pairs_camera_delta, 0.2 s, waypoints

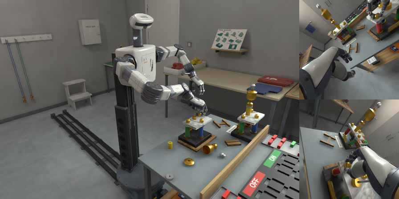R 342 96 1323, 14 92 38, 99 -10 -13, 16, tips 15 32 124, 23 61 125, 6 64 124, -10 41 59, -21 40 53. L 389 -50 1576, 3 92 38, -68 -26 69, 35, tips 15 -22 124, 24 -72 125, 6 -72 126, -10 -40 66, -21 -39 60. Base. Camera 775, -3 -92 -38

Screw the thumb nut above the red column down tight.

R: position x=+1 y=+0 z=-2 rotation rx=+0.3 ry=+16.8 rz=+6.5 grip=-14 thumb thumb_x=+3 thumb_y=+25 thumb_z=-10 index index_x=-2 index_y=-14 index_z=-5 middle middle_x=+0 middle_y=-11 middle_z=-5 ring ring_x=+0 ring_y=+1 ring_z=-2 little little_x=+0 little_y=+1 little_z=-2 | L: position x=+0 y=+1 z=-1 rotation rx=-0.1 ry=+0.3 rz=+0.1 grip=+1 thumb thumb_x=+0 thumb_y=+1 thumb_z=+0 index index_x=+0 index_y=+0 index_z=+0 middle middle_x=+0 middle_y=+0 middle_z=+0 ring ring_x=+0 ring_y=+0 ring_z=+0 little little_x=+0 little_y=+0 little_z=-1 | base forward=+0 left=+0 turn_left=+0.0
